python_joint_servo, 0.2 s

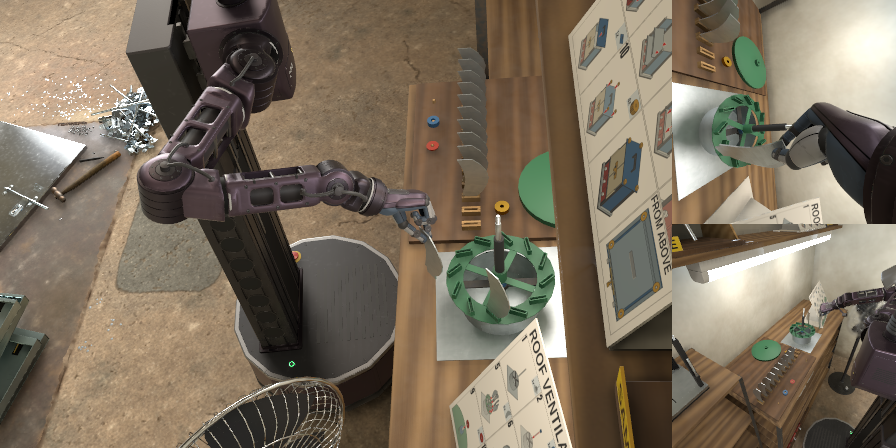R joints 67 117 -80 129 64 -27 -8, 355 -441 247, 33 -42 -84, 86 50 9, 0, tips 13 33 104, 14 43 105, 6 38 54, -8 35 48, -18 34 44. Torso joints 760. Base. Camera 379 -1284 1356, -13 62 -77, 98 -2 -18
arm.servo_j([1.167, 2.044, -1.394, 2.252, 1.110, -0.474, -0.133])
arm.gripper.move(0.000)
arm.move_thumb(0.013, 0.033, 0.104)
arm.move_index(0.014, 0.043, 0.105)
arm.move_middle(0.006, 0.038, 0.054)
arm.move_ring(-0.008, 0.035, 0.048)
arm.move_little(-0.018, 0.034, 0.044)
torso.move(0.760)
base.move(0.000, 0.000, 0.000)

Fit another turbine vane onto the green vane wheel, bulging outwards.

arm.servo_j([1.265, 2.015, -1.447, 2.153, 0.963, -0.599, 0.085])
arm.move_thumb(0.014, 0.039, 0.102)
arm.move_index(0.015, 0.036, 0.103)
arm.move_ring(-0.008, 0.034, 0.049)
